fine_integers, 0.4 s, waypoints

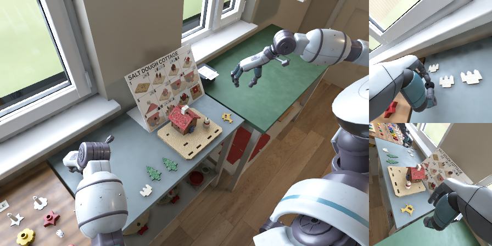R 611 -350 202, 1 0 -100, 76 64 1, 45, tips 21 25 153, 30 91 155, 6 91 154. L 826 433 29, 0 0 -100, -89 -46 0, 11, tips 24 -35 133, 26 -78 135, 9 -56 79. Base. Camera 226 533 926, 42 -50 -75, -72 -69 6
61122,-34991,20164,13229,28447,110,4548,2073,2484,15295,2987,9091,15475,566,9052,15431,82569,43338,2892,-26785,16364,26,1145,2433,-3507,13340,2620,-7818,13530,866,-5565,7865,0,0,0

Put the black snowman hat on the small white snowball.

61106,-35008,20160,13228,28446,116,4594,2086,2459,15297,2982,9023,15474,567,9041,15431,78456,29918,7053,-24681,19406,-19,0,2517,-4031,13124,2726,-7287,13309,867,-5573,7864,16,-13,3
